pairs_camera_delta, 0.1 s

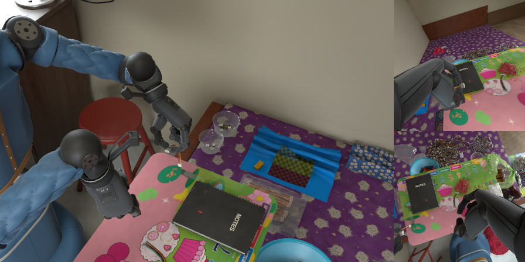R -150 134 945, 3 3 100, 28 96 -4, 1, tips 17 34 107, 25 59 109, 6 44 75, -13 40 67. L -67 48 1098, -14 90 41, -96 -23 17, 0, tips 17 -33 107, 25 -56 109, 6 -44 67, -13 -41 60. Camera 1254, 4 -69 -72

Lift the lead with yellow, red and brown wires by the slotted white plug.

R: position x=-1 y=+2 z=+0 rotation rx=+5.8 ry=+3.0 rz=+6.4 grip=-1 thumb thumb_x=+0 thumb_y=+0 thumb_z=+0 index index_x=+0 index_y=+0 index_z=+0 middle middle_x=+0 middle_y=+0 middle_z=+1 ring ring_x=+0 ring_y=+0 ring_z=+0 | L: position x=-15 y=+18 z=-28 rotation rx=-5.0 ry=-1.0 rz=+0.0 grip=-1 thumb thumb_x=+1 thumb_y=-3 thumb_z=-1 index index_x=+0 index_y=+3 index_z=-1 middle middle_x=+0 middle_y=+0 middle_z=+0 ring ring_x=+0 ring_y=+0 ring_z=+0
